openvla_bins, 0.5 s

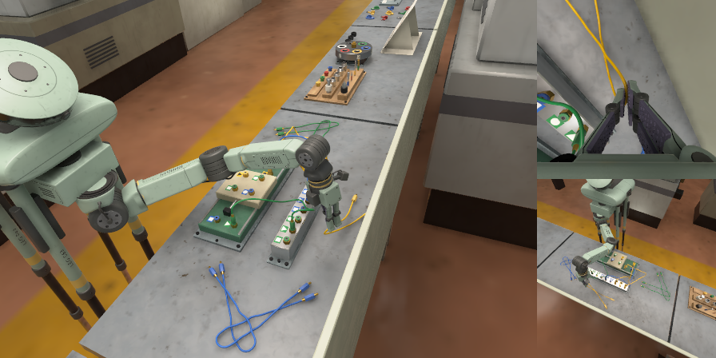R 185 126 1053, 30 79 54, 50 35 -79, 3. Base. Camera 893, -9 -77 -63

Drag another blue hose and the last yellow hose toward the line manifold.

115 198 140 131 111 148 1 128 128 128
